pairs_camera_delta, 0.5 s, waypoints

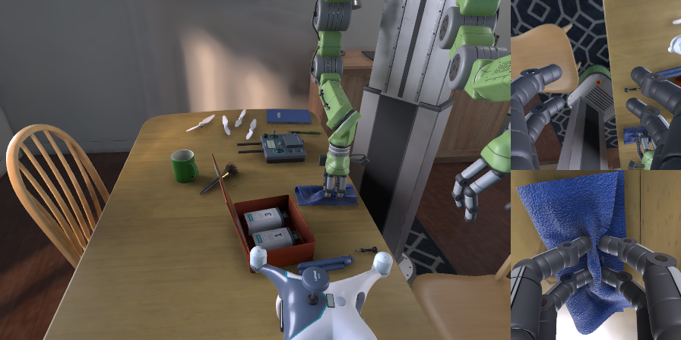R 243 71 1071, 0 83 56, -7 56 -83, 5, tips 18 -11 145, 18 10 145, -18 10 145, -18 -10 145. L 414 70 594, -1 84 55, -100 -6 8, 67, tips 18 41 146, 18 -41 147, -18 -42 147, -18 42 146. Camera 672, 0 -84 -54

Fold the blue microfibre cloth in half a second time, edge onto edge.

R: position x=+0 y=+4 z=-6 rotation rx=+0.0 ry=+0.1 rz=+0.0 grip=+21 thumb thumb_x=+0 thumb_y=-9 thumb_z=+2 index index_x=+0 index_y=+10 index_z=+1 middle middle_x=+0 middle_y=+10 middle_z=+2 ring ring_x=+0 ring_y=-10 ring_z=+2 | L: position x=+0 y=+0 z=+0 grip=+1 thumb thumb_x=+0 thumb_y=+0 thumb_z=+0 index index_x=+0 index_y=+0 index_z=+0 middle middle_x=+0 middle_y=+0 middle_z=+0 ring ring_x=+0 ring_y=+0 ring_z=+0
